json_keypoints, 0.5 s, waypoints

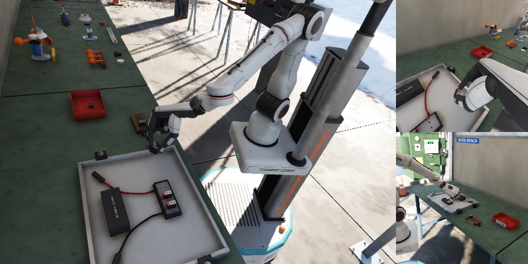R 561 239 104, 31 37 -87, 77 -64 0, 10, tips 21 42 176, 23 83 178, 9 64 89, -14 60 79, -31 59 73. Camera 565 908 716, -17 -77 -62, -98 9 15
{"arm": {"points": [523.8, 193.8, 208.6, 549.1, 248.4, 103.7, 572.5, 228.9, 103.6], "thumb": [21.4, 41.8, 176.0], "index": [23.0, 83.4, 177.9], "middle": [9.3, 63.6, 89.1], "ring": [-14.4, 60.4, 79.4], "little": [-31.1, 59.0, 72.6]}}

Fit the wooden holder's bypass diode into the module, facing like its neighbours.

{"arm": {"points": [541.8, 284.2, 214.4, 535.5, 309.8, 96.9, 555.3, 306.8, 96.9], "thumb": [28.7, 89.9, 154.9], "index": [31.3, 37.4, 153.0], "middle": [9.3, 63.2, 89.3], "ring": [-14.7, 60.2, 79.1], "little": [-30.3, 58.6, 73.2]}}
